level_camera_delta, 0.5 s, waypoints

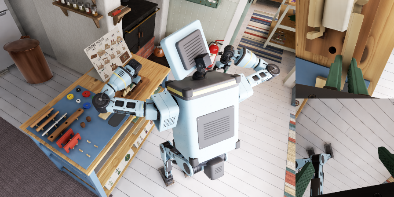R 603 953 1092, 0 100 1, 92 -1 38, 110. L -86 950 927, -17 98 12, 85 21 -49, 11. Base. Camera 1892, 3 76 65, 100 -4 0

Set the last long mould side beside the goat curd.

R500501500500500500500 L533517565503500503489 B500500500
